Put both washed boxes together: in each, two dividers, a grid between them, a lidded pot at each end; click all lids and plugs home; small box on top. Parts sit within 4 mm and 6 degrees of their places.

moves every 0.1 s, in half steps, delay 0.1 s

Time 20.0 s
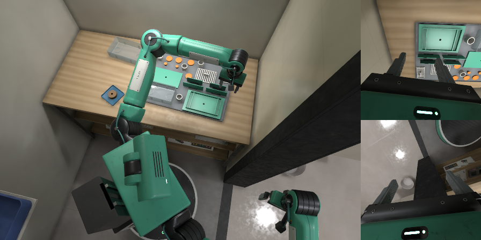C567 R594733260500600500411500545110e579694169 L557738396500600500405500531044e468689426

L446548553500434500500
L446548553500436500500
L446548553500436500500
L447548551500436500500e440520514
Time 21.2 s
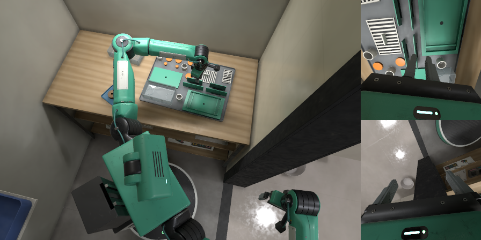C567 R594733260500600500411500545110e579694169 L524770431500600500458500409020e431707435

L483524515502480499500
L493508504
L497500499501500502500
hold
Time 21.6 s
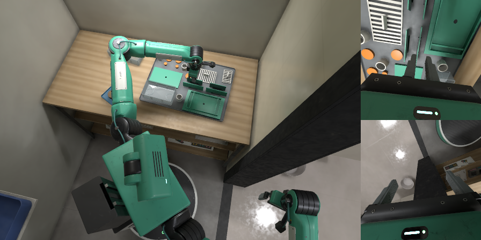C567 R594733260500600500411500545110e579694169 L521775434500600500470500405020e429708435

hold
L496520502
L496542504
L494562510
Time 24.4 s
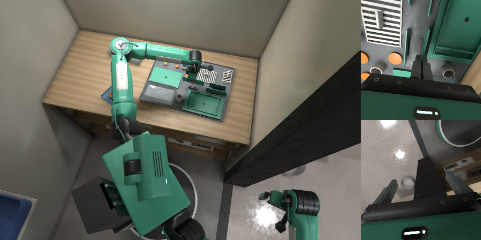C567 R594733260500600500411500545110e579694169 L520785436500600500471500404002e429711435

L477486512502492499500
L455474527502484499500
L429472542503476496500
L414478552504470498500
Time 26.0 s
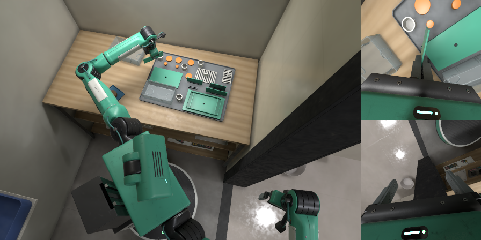C567 R594733260500600500411500545110e579694169 L456776477499599512548511413002e381734417

L408500557507466501500
L405502556506466504500
L406502558506466504500
L406502558506466504500e496504496
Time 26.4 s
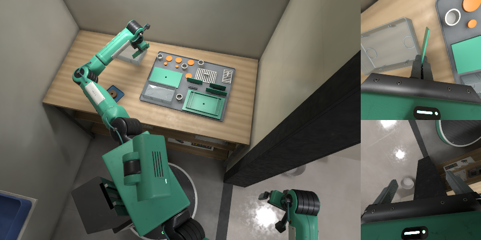C567 R594733260500600500411500545110e579694169 L433776491493599516570516431002e377737413

L404504559506466504500e499504498
L406506558506468504500e504500504
L408506557504468504500e508490507
L413510554504468504500e515490513
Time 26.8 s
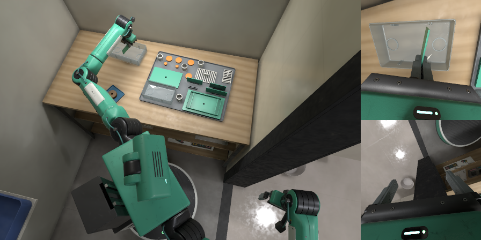C567 R594733260500600500411500545110e579694169 L413777504487598517585519451002e378737414

L430514544504474504500
L451514531504482503500
L474510515504492503500
L492502506
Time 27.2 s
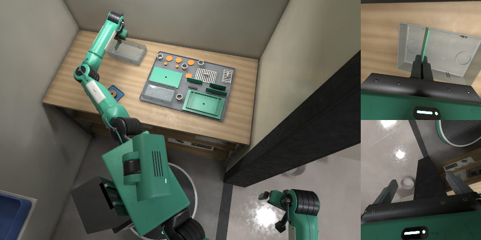C567 R594733260500600500411500545110e579694169 L399780512482597516592522467002e380735416

hold
hold
hold
hold
L493508495500498500500
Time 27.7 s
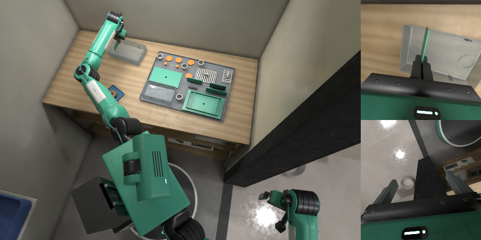C567 R594733260500600500411500545110e579694169 L399780513482597517592523467002e380735416

L488516493
L488514495
hold
hold
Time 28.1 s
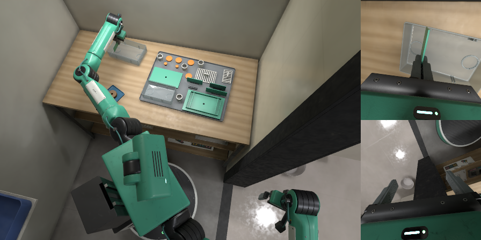C567 R594733260500600500411500545110e579694169 L397782512482597516592523467002e379736415

hold
L499502498
L499506498
L499510498
L499512498
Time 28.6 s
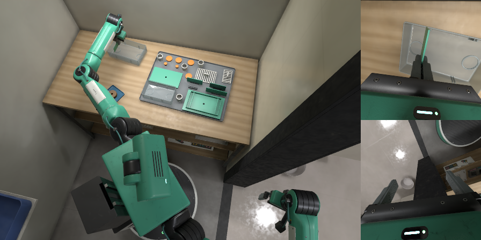C567 R594733260500600500411500545110e579694169 L397783512482597516592523467002e379736415

L498510496498500501500
L497508495
L497508495496500502500
L498510496496500502500
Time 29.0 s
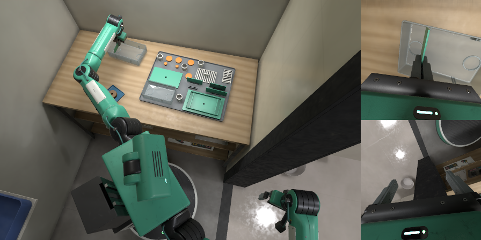C567 R594733260500600500411500545110e579694169 L397785512481597515592523467002e379736415

L500510500494500501500
L500512500
L500510500498500501500
L499510498
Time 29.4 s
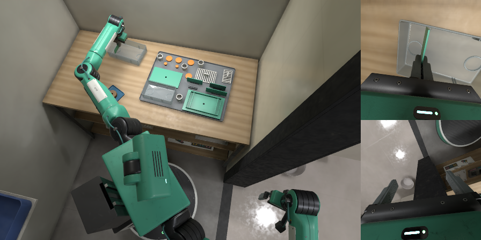C567 R594733260500600500411500545110e579694169 L397788512480597512591523466002e381734417

L499510498498500501500
L499510498
L499508498
L501504497500498500500
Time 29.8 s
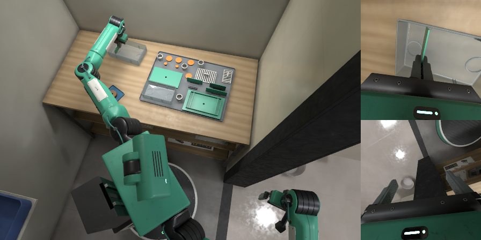C567 R594733260500600500411500545110e579694169 L397790512479597511591523466002e381734417

hold
L504504498502498499500
hold
L504502498498498496500
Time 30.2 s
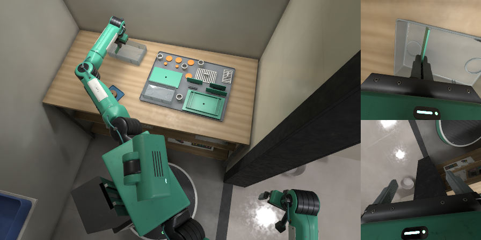C567 R594733260500600500411500545110e579694169 L397790511479597511592523467002e381734417

L501504497496498496500
L501504497496502497500
L501504497496504497500
L503504496496506496500
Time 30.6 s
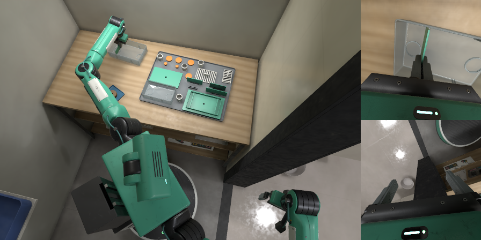C567 R594733260500600500411500545110e579694169 L398791511481598509592521467002e382733417

L503504496494506492500
L501506497492504488500
L497502499491502487500
L497502499496500491500
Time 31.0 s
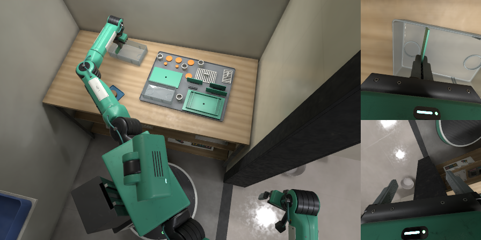C567 R594733260500600500411500545110e579694169 L398791511490599504592511463002e384732419

hold
L499500498
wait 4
L498500496
hold
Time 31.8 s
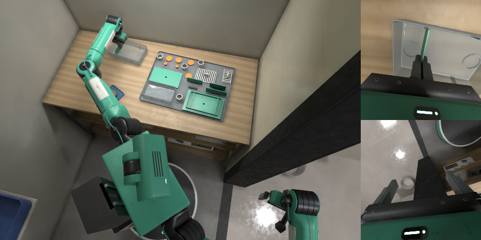C567 R594733260500600500411500545110e579694169 L398792511491600504592510463002e383732419

hold
L497508499495500489500
L496514500491498482500
L496522502494498487500
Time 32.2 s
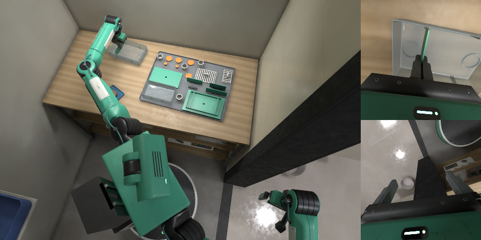C567 R594733260500600500411500545110e579694169 L398793511496600501593504463002e384732419

L498528501
L497528499
L499520498
L499512498
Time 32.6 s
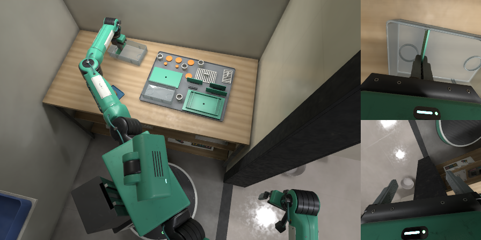C567 R594733260500600500411500545110e579694169 L397798511499600499593500464002e386730421

L499506498
hold
hold
L499502498500500500511
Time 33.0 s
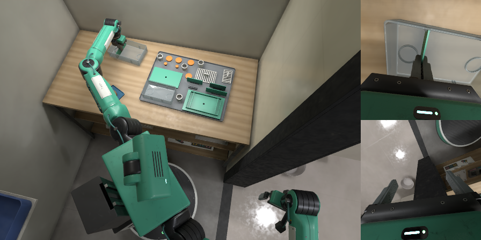C567 R594733260500600500411500545110e579694169 L397799512500600500593500464002e386730421

hold
hold
hold
hold
hold
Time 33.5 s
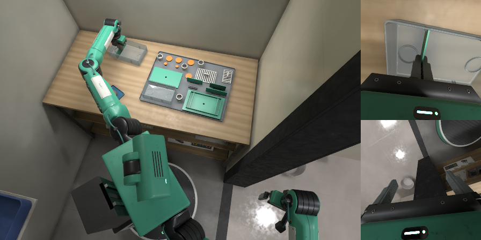C567 R594733260500600500411500545110e579694169 L397799512500600500593500464008e386731421

hold
hold
L499484498
L499456498
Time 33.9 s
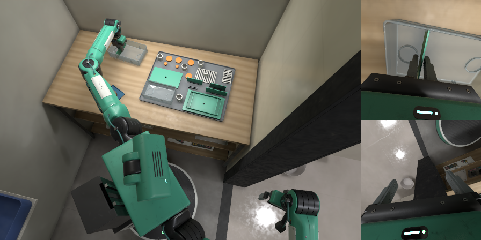C567 R594733260500600500411500545110e579694169 L397798512499600500593500464013e386731421

L514440488500504500500
L543440474500512500500
L569454459500520500507
L585470451500524500500
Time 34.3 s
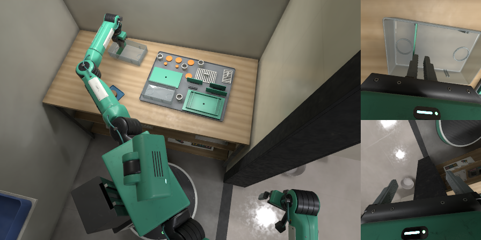C567 R594733260500600500411500545110e579694169 L406786507500600500590500456019e382733417

L592482448498526501500
L596486446498526501500
L596488446499526498500
L598490445499526498500
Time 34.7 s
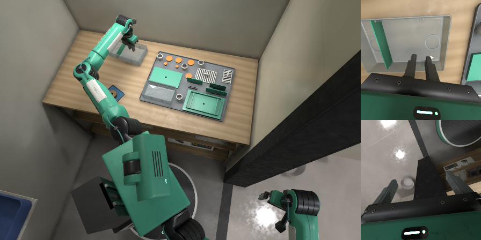C567 R594733260500600500411500545110e579694169 L424783497498600500581501442020e380733416

L598494445499526498500
L596498446499526498500e515496513
L598498445499528498500e519494515
L599496447497528499500e528488520
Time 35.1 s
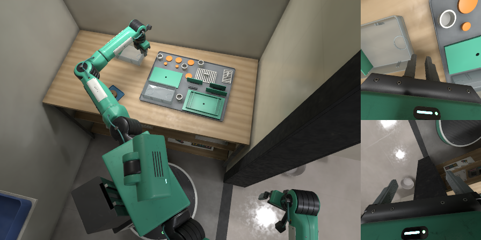C567 R594733260500600500411500545110e579694169 L447781484499600501566501425020e383732418

L597496448498526501500
L599498447500526500500
L596500446499526498500
L596498446499526498500
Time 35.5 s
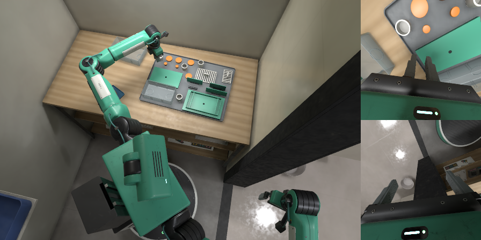C567 R594733260500600500411500545110e579694169 L466781474499600500552501415020e388728422

L594498447499526498500
L594500447499526498500
L596500446499526498500
L596500446502526499500
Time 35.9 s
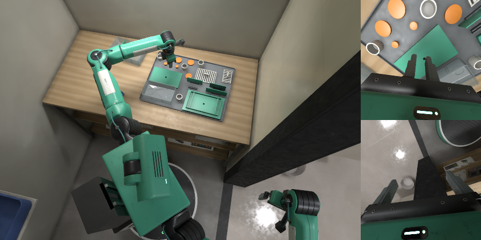C567 R594733260500600500411500545110e579694169 L489781461499600500532500405020e402722429

L596500446500526500500e575466525
L595502448499526498500
L595500448499526498500
L596504446500526500500
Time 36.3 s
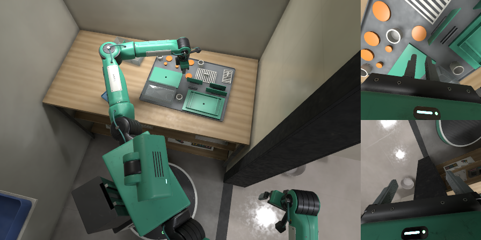C567 R594733260500600500411500545110e579694169 L510781450499600500513500401020e419715434

L596504446500526500500
L594504447499526498500e591480508
L595504448499526498500e591482504
L597504448501526497500e596484499
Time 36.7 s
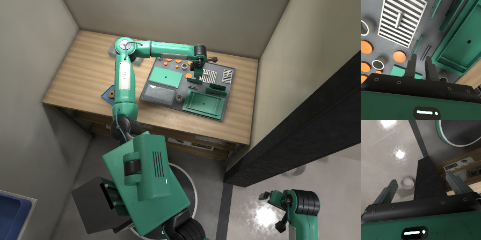C567 R594733260500600500411500545110e579694169 L531782439499600500494500400020e440711436

L594510447502526499500e598488494
L594510447500526500500e598494490
L581512456499522498500e588500488
L563516464499518498500
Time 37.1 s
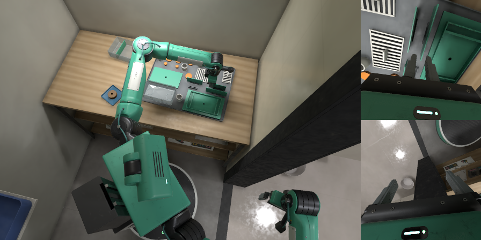C567 R594733260500600500411500545110e579694169 L549783429499600500477500403020e456709435

L539516479501512497500
hold
hold
hold
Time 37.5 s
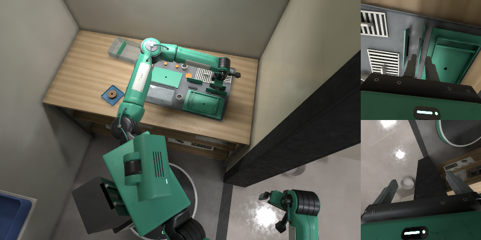C567 R594733260500600500411500545110e579694169 L555786425500600500470500405020e465710433

L499500498500500500500
L500510500
L499526503500498500500
L499542503
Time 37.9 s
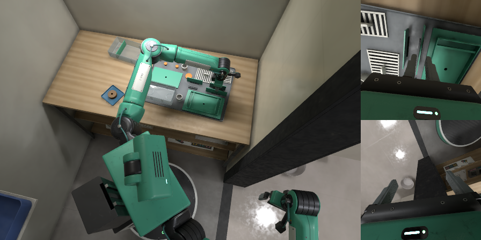C567 R594733260500600500411500545110e579694169 L556788425500600500471500404020e466711433

L498552501
L498550501
L498538501
L498524501
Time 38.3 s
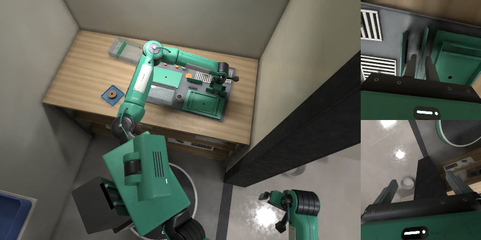C567 R594733260500600500411500545110e579694169 L556798425500600500471500404020e467716433

L499512498
hold
hold
L498500501500500500480
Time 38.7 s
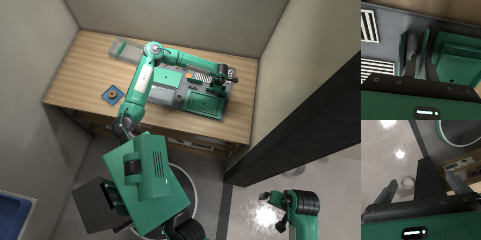C567 R594733260500600500411500545110e579694169 L556800425500600500471500404020e467716433

hold
hold
hold
L499498498
L499486498
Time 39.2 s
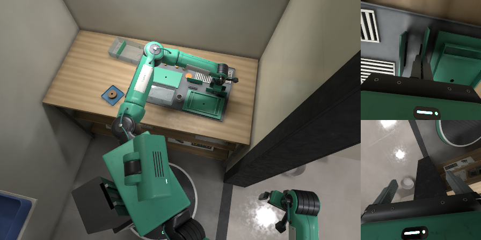C567 R594733260500600500411500545110e579694169 L556800426500600500471500404002e467716433

L499472498
L497456499
L497448499e495474498
L497450499e495476498
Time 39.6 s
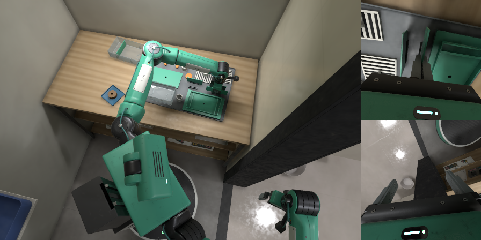C567 R594733260500600500411500545110e579694169 L556792425500600500471500404002e466712433

L497460499e495480498
L497478499
hold
hold
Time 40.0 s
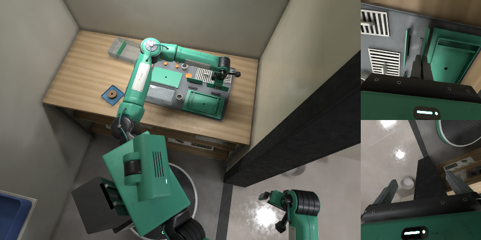C567 R594733260500600500411500545110e579694169 L556785425500600500471500404002e465710433

L475490512502492499500
L451480527502484499500
L427478541503476496500
L412484548503472496500
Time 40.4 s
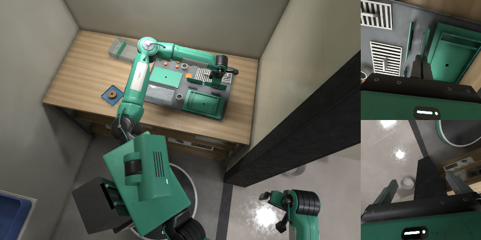C567 R594733260500600500411500545110e579694169 L549782429501600501479501402002e455709435

L403488552504470498500
L405490552504470500500
L407492551504470500500e411504497
L403494552504468498500
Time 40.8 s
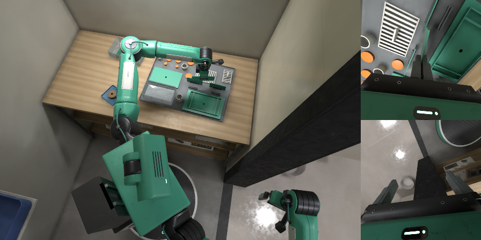C567 R594733260500600500411500545110e579694169 L529780441502600504501504400002e434711436

L403494552505468497500
L403494552504468500500
L403494552505468502500
L405496552505470502500
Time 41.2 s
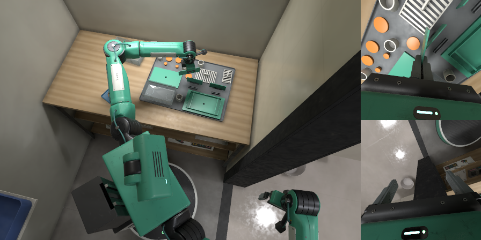C567 R594733260500600500411500545110e579694169 L509778453502600508525507403002e414716433

L405498552504470500500
L405498552504470500500
L403498552505470502500
L403498552505468502500
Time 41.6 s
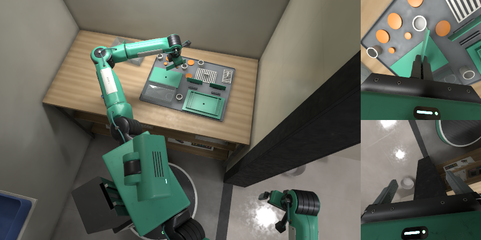C567 R594733260500600500411500545110e579694169 L488777464499599512546511412002e399723428

L405500552505468502500
L403502552505468502500
L405502552505470502500
L405502552505470502500
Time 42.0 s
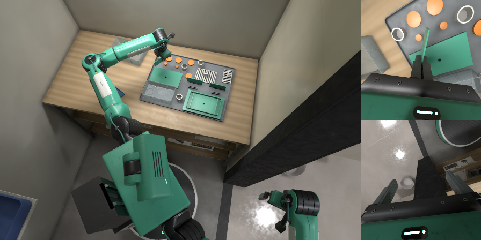C567 R594733260500600500411500545110e579694169 L470777475496599514563514424002e391727424

L405502552506470504500e469524478
L403504552506468504500e474524479
L405504552506468504500e478520482
L407506551504470503500
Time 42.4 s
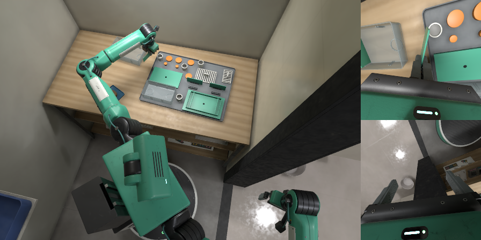C567 R594733260500600500411500545110e579694169 L447778488490598517580518443002e383732418

L406510549504470503500
L412510548504472504500
L429514537504478504500
L449516528504484503500
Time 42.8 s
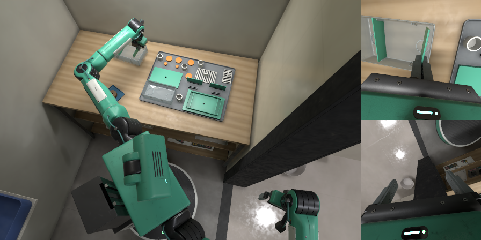C567 R594733260500600500411500545110e579694169 L428780499484597516590521462002e381733417

L473512513
L491504504
L499500498500498500500
L501500497500498500500
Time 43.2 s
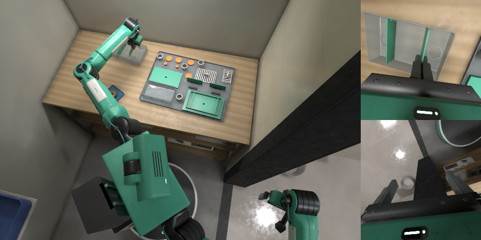C567 R594733260500600500411500545110e579694169 L423782502482597516592522467002e380733416

hold
L499500498
hold
L499502498
L499506498
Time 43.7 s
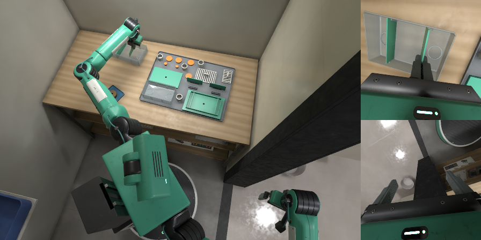C567 R594733260500600500411500545110e579694169 L423782501482597516592522468002e380733416

L499510498501502502500
L499512498
L501512497500500500500
L501510497
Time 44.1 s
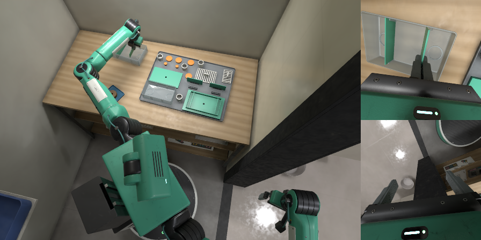C567 R594733260500600500411500545110e579694169 L424784501481597516592523467002e380733417

L498508496498500501500
L497508495496500502500
L498510496495500503500
L499512498495500503500
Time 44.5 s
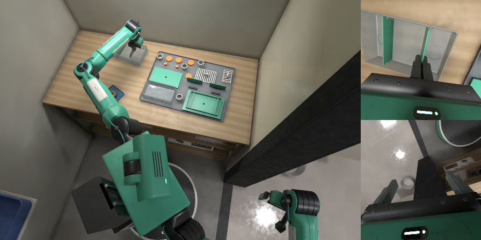C567 R594733260500600500411500545110e579694169 L423786501480597514591523467002e381732417

L500512500
L498510501497500499500
L497510499
L499512498498500501500
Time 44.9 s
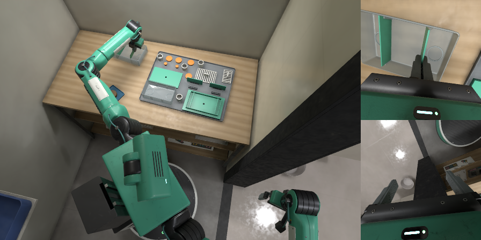C567 R594733260500600500411500545110e579694169 L423789501480597511591523466002e383731418

L499510498
L502506499
L502504499502498499500
L504504498
